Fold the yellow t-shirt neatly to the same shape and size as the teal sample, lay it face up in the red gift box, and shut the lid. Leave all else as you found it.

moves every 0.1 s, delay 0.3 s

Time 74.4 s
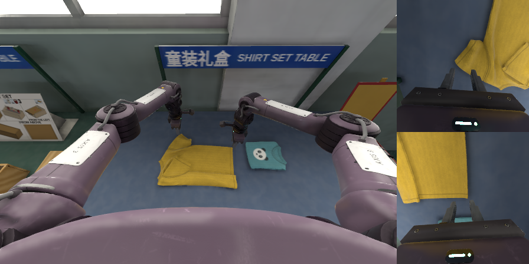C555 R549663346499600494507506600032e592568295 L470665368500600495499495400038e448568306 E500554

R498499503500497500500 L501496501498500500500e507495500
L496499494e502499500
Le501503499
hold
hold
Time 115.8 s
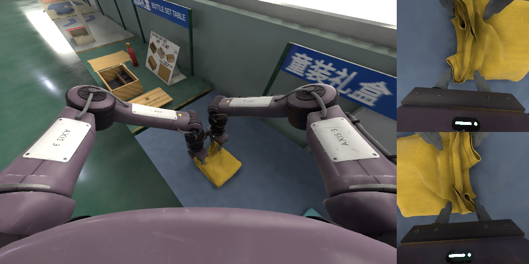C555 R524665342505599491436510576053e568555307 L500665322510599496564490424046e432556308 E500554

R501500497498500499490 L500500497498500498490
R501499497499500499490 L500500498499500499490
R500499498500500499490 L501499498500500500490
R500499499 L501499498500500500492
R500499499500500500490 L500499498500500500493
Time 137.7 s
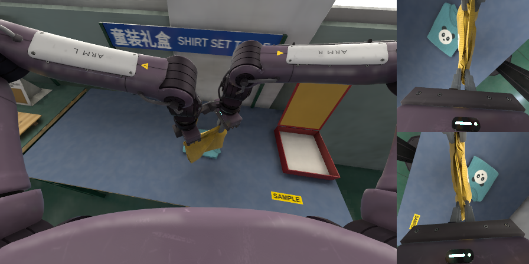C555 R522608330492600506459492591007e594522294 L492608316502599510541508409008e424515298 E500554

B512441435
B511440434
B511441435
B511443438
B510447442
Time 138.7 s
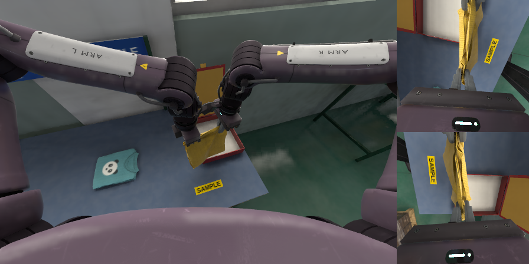C555 R520608329491599506459491591007e593522293 L490608316501599510541509409008e422515299 E500554

B502494493
hold
hold
hold
hold
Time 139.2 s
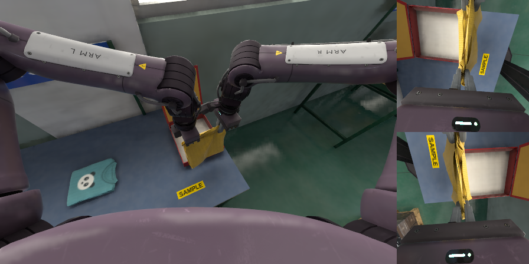C555 R520608330491599505459491591007e589522294 L489608316501599510541509409008e418515298 E500554

hold
hold
hold
hold
R498499501 L498499501
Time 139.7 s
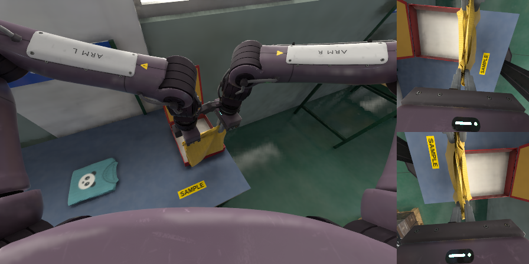C555 R521608330492600506459492591007e591522294 L490608316501599510541509409008e420515298 E500554

R498499505 L498499505
R497500509501500500500 L497500509501501500500
R496500512502501501500 L496500512502501501500
R495499516502501501500 L495499516
R494499519502501501500 L494499519502501501500
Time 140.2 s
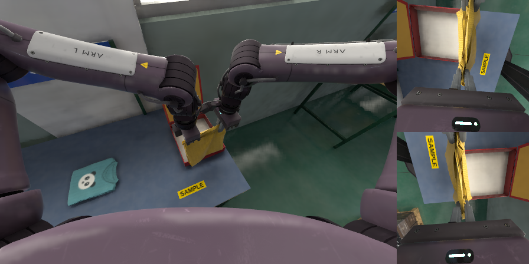C555 R521608331492600506459492591007e591522295 L490608318501599510541509409008e421515299 E500554

R493500521502501501500 L492500521503501501500
R493500522503500501500 L492500522
R493499522503500501500 L492500523502501501500
R492500522503501501500 L492500523503501501500e503499501
R492500522503501501500 L492500522503501501500e504499501
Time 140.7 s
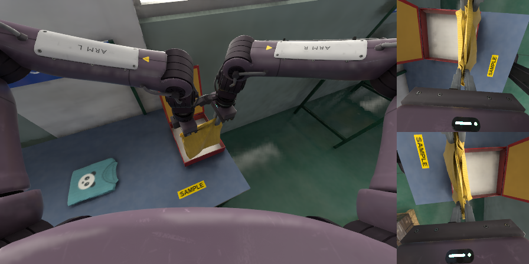C555 R517609342490599509460487591007e585523298 L487609329500599514540513409008e420516299 E500554

R493500522503501501500 L492499522503501501500e504501501
R493500522503501501500 L492500522503501501500e504503502
R492500522503501501500 L492500522503501501500e504503503
R492500522503501501500 L492501522503500501500e505502503
R492501522503500501500 L492501522503500501500
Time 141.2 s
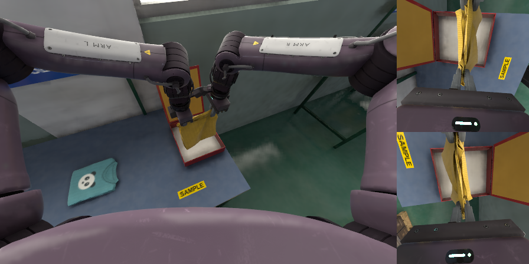C555 R513609355488598514461482591007e578524301 L483609342498598518538518409008e421516299 E500554

R491501522504500502500 L491501523504501502500
R491502524505500502500 L491502523504501502500
R491503524505500502500 L491503524505500502500
R491504523504500502500 L490504524505500502500
R490505522504500502500e480507505 L491505523504500502500
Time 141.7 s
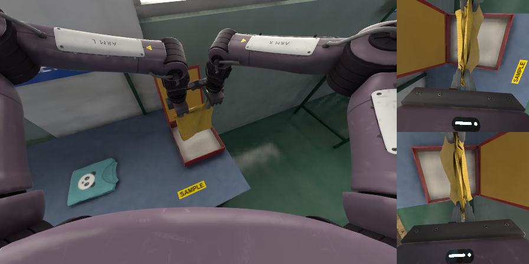C555 R509610368486597520463476590007e571527304 L478610355496597524537524410008e423517300 E500554

R491507520504500501500 L491506521505500502500
R493507518505501501500 L492507518505500501500
R494508515505501502500 L493508515504500501500
R495512512504500502500 L494512512503500502500
R497515510 L496515510503501501500
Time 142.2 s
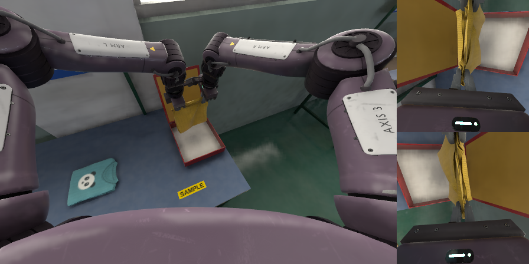C555 R504613380484595526463470588007e563529306 L473613367493595530537531412008e425520301 E500554

R498515507502500501500 L498516507503501501500e507509505
R497513504 L497514505
R499510502 L499510502
R500506501501500500500 L499506500501500500500
R500503499 L499502500
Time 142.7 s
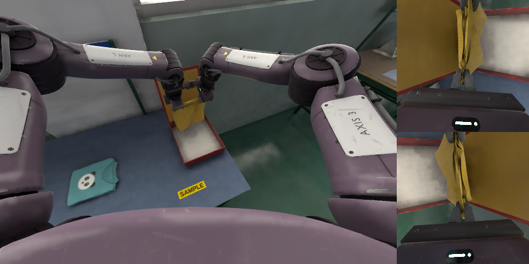C555 R501620387481593531464464586007e559536307 L471620374491593535536536414008e427524303 E500554

hold
hold
hold
hold
hold
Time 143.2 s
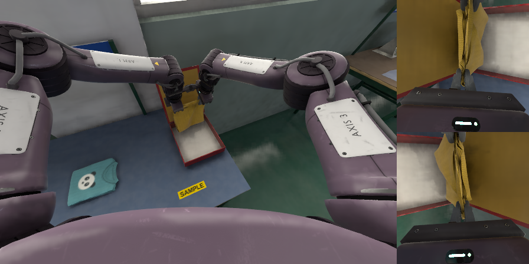C555 R501624388481593532464463586007e558538308 L470624376491593536536537414008e427526304 E500554

L501499498
R501498498
hold
R501499498
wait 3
R500499499 L499499500
R500500500501501501500 L498500502501501501500
R500501501501502501500 L498501505501502501500
R499502501501503500500 L498502506501503500500
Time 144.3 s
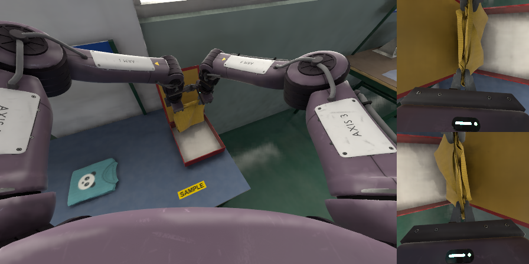C555 R501624388481593532464463586007e558538308 L470624375491593536536537414008e427526304 E500554

R499502501501504500500 L497502506501504500500
R499503501501505500500 L496503505501504501500
R500504499501504500500 L499504503501504501500
R501505497501502501500 L501505499502503500500
R503505495 L502505495502501500500e497510502
